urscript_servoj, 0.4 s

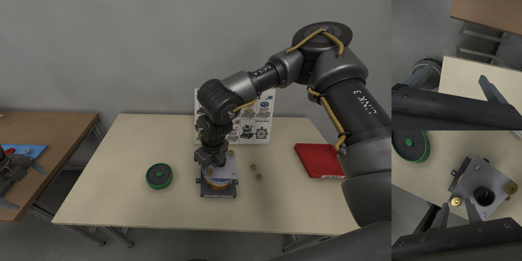R joints 107 20 -111 125 -69 5 165, 418 -142 1033, 0 0 -100, 46 -89 0, 38. L joints 109 57 -123 96 -72 8 21, 501 470 1012, 0 0 -100, 96 -28 0, 110. Torso joints 819. Base. Camera 130 -19 1519, 70 -17 -69, -24 -97 0
servoj([1.8633, 0.3501, -1.9334, 2.1782, -1.2051, 0.0815, 2.8813]) # right
rq_move(167) # right
servoj([1.8990, 0.9881, -2.1421, 1.6711, -1.2609, 0.1449, 0.3678]) # left
rq_move(0) # left
set_torso([0.819])
set_base([0.000, 0.000, 0.0000])

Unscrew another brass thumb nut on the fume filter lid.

servoj([1.8168, 0.3437, -1.9522, 2.1644, -1.1988, 0.0302, 2.8702]) # right
servoj([1.8996, 0.9897, -2.1421, 1.6728, -1.2611, 0.1443, 0.3680]) # left
set_base([0.000, 0.000, 0.0002])
